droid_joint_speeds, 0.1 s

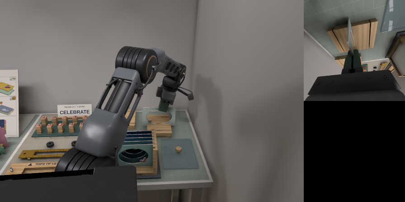R joints 31 46 72 14 69 -122, 549 -245 107, 3 25 -97, -100 8 -1, 2. Torso joints 516. Camera -345 -112 632, 88 -8 -48, -9 -100 0

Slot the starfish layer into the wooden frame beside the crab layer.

[0.00, -0.23, -0.20, -0.03, 0.42, 0.11, 1.00, 0.000]
